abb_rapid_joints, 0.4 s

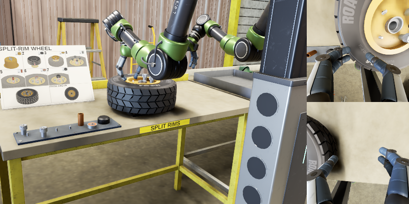R joints 6 22 90 44 -107 84, 623 -197 188, 22 4 -98, 17 -99 0, 99, tips 0 -58 146, 12 58 147, -12 57 147. L joints 5 11 104 46 -112 96, 526 182 178, 8 -4 -100, -11 -99 3, 36, tips 0 27 145, 12 -25 147, -12 -26 147. Torso joints 768. Base. Camera -568 777 436, 80 -53 -29, -54 -84 5
T_ROB_R: MoveAbsJ [6.2,21.7,89.9,43.9,-106.7,84.3], vmax, fine, tool0;
T_ROB_R: g_MoveTo 98.7;
T_ROB_R: Set_thumb [0.0,-58.3,145.5];
T_ROB_R: Set_index [11.5,58.0,146.7];
T_ROB_R: Set_middle [-11.5,57.1,146.7];
T_ROB_L: MoveAbsJ [5.2,11.0,104.2,45.7,-112.2,95.6], vmax, fine, tool0;
T_ROB_L: g_MoveTo 35.8;
T_ROB_L: Set_thumb [0.0,27.5,145.3];
T_ROB_L: Set_index [11.5,-25.3,146.7];
T_ROB_L: Set_middle [-11.5,-25.6,146.5];
Set_torso [767.9];
Set_base [0.0,0.0,0.0];

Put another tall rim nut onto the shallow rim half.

T_ROB_R: Set_thumb [0.0,-58.5,145.5];
T_ROB_R: Set_index [11.5,57.7,146.7];
T_ROB_R: Set_middle [-11.5,57.4,147.1];
T_ROB_L: MoveAbsJ [20.7,6.6,106.5,44.6,-112.3,89.2], vmax, fine, tool0;
T_ROB_L: g_MoveTo 36.6;
T_ROB_L: Set_thumb [0.0,27.3,145.3];
T_ROB_L: Set_index [11.5,-25.1,146.3];
T_ROB_L: Set_middle [-11.5,-26.0,146.6];
Set_base [0.1,0.0,0.0];
